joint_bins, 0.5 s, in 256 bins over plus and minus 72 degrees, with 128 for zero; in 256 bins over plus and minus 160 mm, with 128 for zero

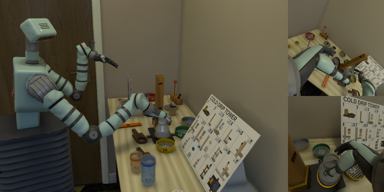R joints 38 26 0 90 33 -89 102, 650 -318 913, 46 35 -82, 59 -81 -1, 63, tips 13 -1 104, 18 74 105, 4 74 105. L joints 54 -3 7 130 82 -145 153, 483 47 1166, 24 -94 -25, -86 -33 40, 81, tips 13 10 103, 18 -89 104, 3 -90 105. Torso joints 238. Base. Camera -35 -1525 1570, 40 85 -35, 91 -42 0

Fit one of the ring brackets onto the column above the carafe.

121 134 136 146 145 116 125 255 128 119 127 128 139 127 128 140 128 128 128 128 128 129 127 129 255 128 128 128 128 128 128 128 128 128 127 128 128 128
